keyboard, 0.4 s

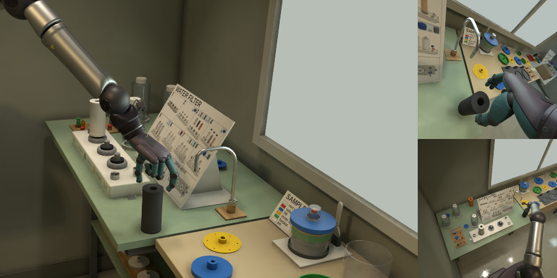R -91 599 1248, 0 100 0, 95 0 -31, 72, tips 15 3 124, 24 90 126, 7 90 126, -10 40 66, -21 39 59. Base. Camera 744, 3 35 94, 100 -8 0

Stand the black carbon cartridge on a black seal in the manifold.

> a1 f27 w2 x20 thumb 0 13 0 index 0 -11 0 middle 0 -12 0
